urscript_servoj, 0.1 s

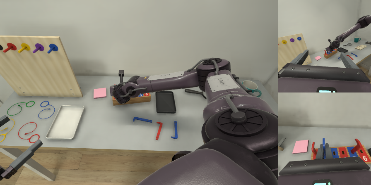R joints 57 59 -85 91 -19 -59 -59, 622 -396 97, 67 -46 -59, -57 -82 0, 6. L joints 19 59 -30 122 -25 18 -136, 473 40 327, 33 -94 -7, -92 -31 -24, 110. Torso joints 778. Camera 114 -55 689, 50 -47 -73, -68 -73 0
servoj([0.9956, 1.0344, -1.4865, 1.5940, -0.3365, -1.0280, -1.0297]) # right
rq_move(242) # right
servoj([0.3239, 1.0250, -0.5223, 2.1280, -0.4399, 0.3109, -2.3799]) # left
rq_move(0) # left
set_torso([0.778])

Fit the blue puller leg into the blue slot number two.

servoj([0.9937, 1.0279, -1.5007, 1.5827, -0.3142, -1.0241, -1.0373]) # right
rq_move(255) # right
